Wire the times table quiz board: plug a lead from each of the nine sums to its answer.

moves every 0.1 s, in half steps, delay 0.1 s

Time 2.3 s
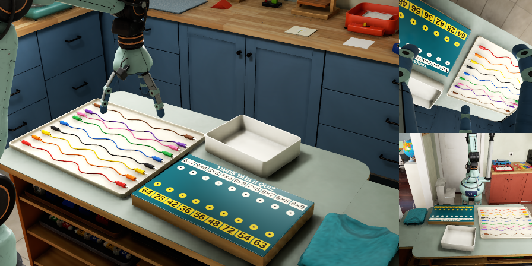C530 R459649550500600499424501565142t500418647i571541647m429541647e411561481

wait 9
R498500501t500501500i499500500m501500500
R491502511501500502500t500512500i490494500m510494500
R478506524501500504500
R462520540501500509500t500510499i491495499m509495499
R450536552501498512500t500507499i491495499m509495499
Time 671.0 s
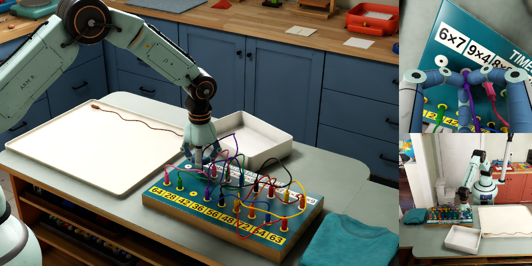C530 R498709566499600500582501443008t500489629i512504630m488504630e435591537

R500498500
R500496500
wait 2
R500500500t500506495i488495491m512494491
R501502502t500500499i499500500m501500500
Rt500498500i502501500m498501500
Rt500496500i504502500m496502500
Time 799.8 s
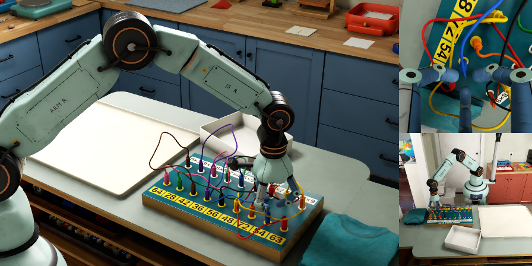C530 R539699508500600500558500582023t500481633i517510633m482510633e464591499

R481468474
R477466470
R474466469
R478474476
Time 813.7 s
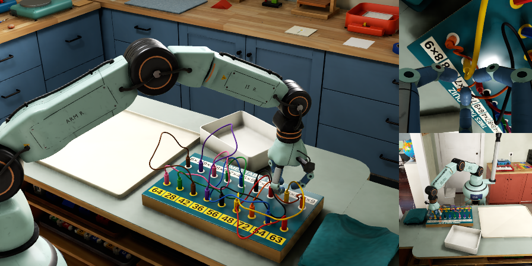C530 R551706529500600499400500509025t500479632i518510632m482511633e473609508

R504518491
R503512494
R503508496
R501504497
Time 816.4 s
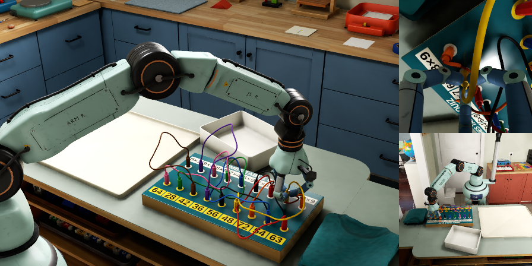C530 R552708527500600499400500509008t500488631i510506631m489506631e474611508

R500498500
Rt500516488i478487480m522487480
Rt500513491i481490485m519490485
Ri482490486m518490486
Ri482490485
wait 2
R500498500
hold
Rt500515490i480489483m520489483
Rt500514490i481489484m519489484
Ri481490484
hold
R500498500
hold
Rt500515489i480489482m520489482
Rt500517487i478488479m522488479
Rt500519485i476486476m524486476
R500496500i475486475m525486475
Rt500519484
Ri475486474
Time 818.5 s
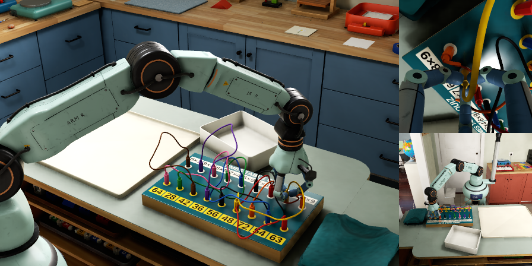C530 R552708527500600499400500509007t500488632i510506632m490506632e474610508

R500496500
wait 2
R500498500t500518486i477487477m523487477
R500502500t500509492i487492488m514492488
Rt500496499i502501498m499501498
Rt500491501i507504500m493504500
Rt500491501i508505501m492505501
Ri507505501m493505501
Rt500499500i503502501m497502501
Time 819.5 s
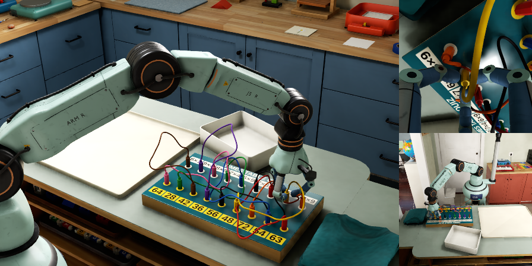C530 R552708527500600499400500509020t500481633i515508632m485509632e474610508

Rt500499500
Rt500500499
Rt500499500
R499498503t500500501
R497492506502500499500t500500501
R496486509
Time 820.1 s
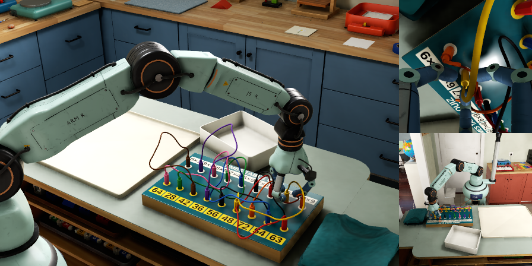C530 R552708528500600499400500509026t500478633i518511633m482511633e474610508

R496482514
R498480517500500496500
R501478522500500491500
R505478527499500489500
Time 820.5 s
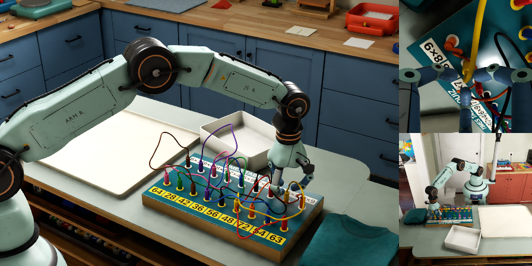C530 R551704531502600500400502509026t500479633i518511633m482511633e472607509

R513478532499500489500
R518482538499502489500
R522482540500500488500
R524478539500500488500
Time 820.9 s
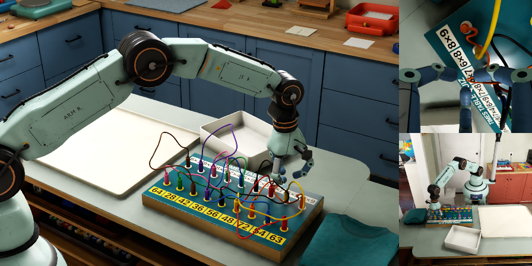C530 R554700537510600499401510509026t500479633i518510633m482511633e470606512

R521474534499500489500
R515472524
R511472517
R507478508
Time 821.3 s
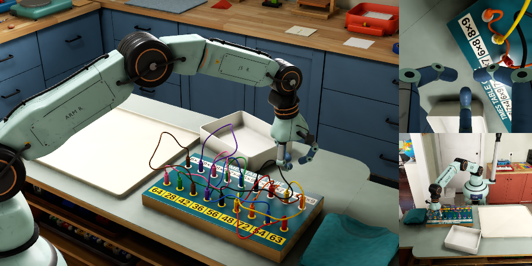C530 R559694545517599499402517509026t500479633i518510633m482511633e469607515

R502484504
R501492502
hold
R500500500499500498500
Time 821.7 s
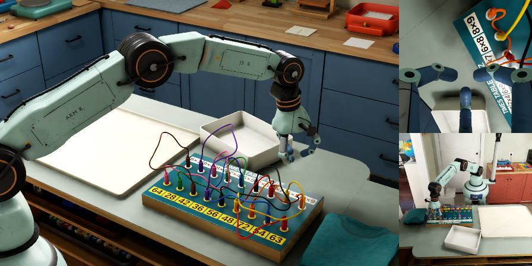C530 R559690546517599499402517509026t500479633i518510633m482511633e470608515

hold
R500500500
hold
hold
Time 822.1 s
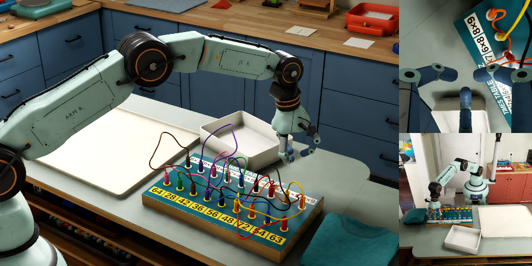C530 R559690546518598498402518509026t500479633i518510633m482511633e469608515

hold
R500498500
R500490500
R499478498t500498500i502501500m498501500
R499460498
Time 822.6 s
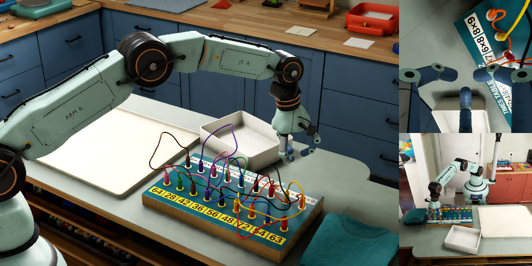C530 R560689546518598498402518509026t500479633i518511633m482511633e469607515

R500444496t500495500i505503500m495503500
R496428489t500495500i505503500m495503500
R491416480501500502500
R487410468t500493501i506504501m494503501
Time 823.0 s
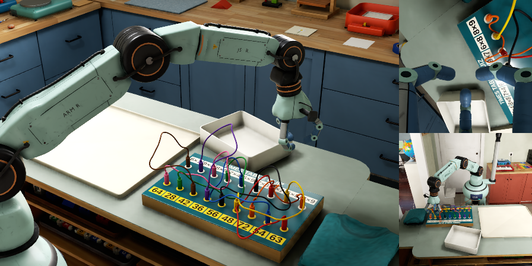C530 R559675544518598499402518509037t500473633i523513633m477513633e466601513

R483410457t500496500i504502500m496502500
R478414448t500494504i508505506m492505506
R475420441t500495504i505503505m495503505
R471430429t500489511i509505511m491505511
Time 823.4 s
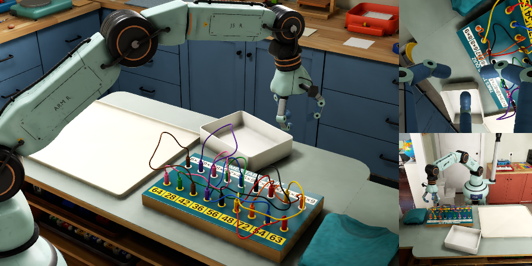C530 R556658536517598499402517509049t500468634i528516635m472516635e462592509

R469442421t500495505i504502504m496502504
R466456412t500491507i509505507m491505507
R464468408
R466476416i505503503m495503503
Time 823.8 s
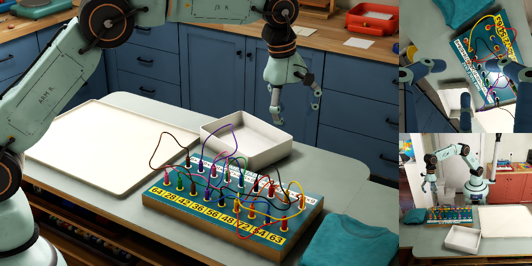C530 R549645519517598499402517509068t500459644i537521644m463521643e452579500

R472482428
R480486447t500498500
R486492466t500498500
R494496485
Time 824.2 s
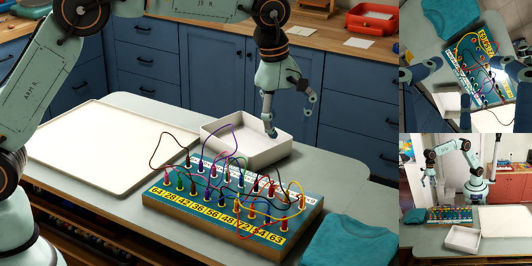C530 R543640503517599499402517509079t500454647i542524647m458524647e445572495

hold
hold
hold
hold
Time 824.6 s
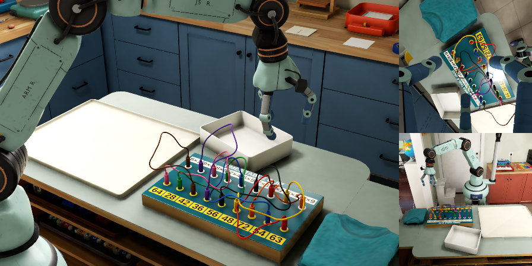C530 R542640501517599499402517509080t500452647i542524647m458524647e444571494

hold
hold
hold
hold
